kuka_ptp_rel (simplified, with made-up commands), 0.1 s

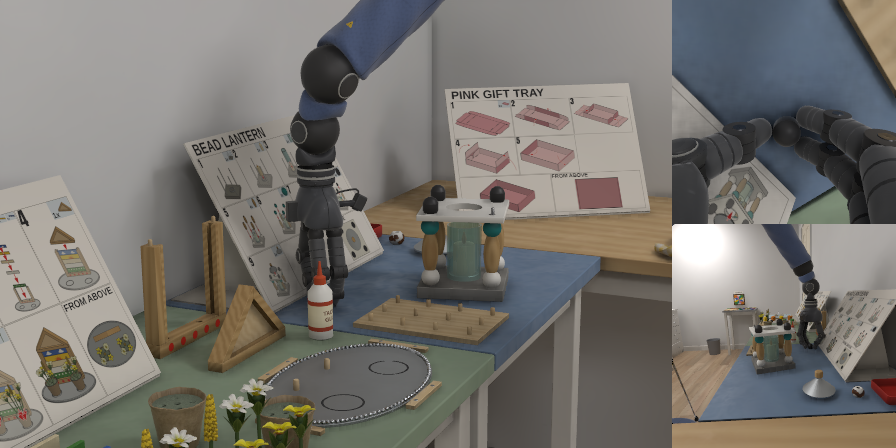R joints -55 139 17 95 -41 22 26, 777 -531 23, 0 0 -100, -35 94 0, 21, tips 0 -23 176, 15 20 178, -15 21 178. Torso joints 642. Base. Camera 729 1198 538, 1 -97 -23, -100 -1 -2

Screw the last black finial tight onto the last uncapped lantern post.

GRIP(12.9)
SET_index({index_x 0.0, index_y -1.1, index_z 0.0})
SET_middle({middle_x 0.0, middle_y -0.9, middle_z 0.0})
